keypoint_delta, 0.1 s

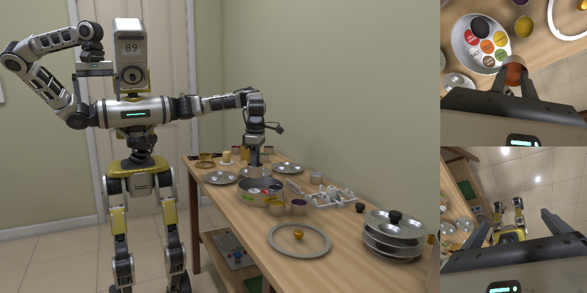R -401 125 1006, 0 100 0, -94 0 -33, 110. L 123 379 1052, 0 100 0, -35 0 -94, 29. Base. Camera 557, 0 28 96, 100 2 0

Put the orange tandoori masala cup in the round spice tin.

R500500499501500501501500501 L500500500499500495502500503 B462500500
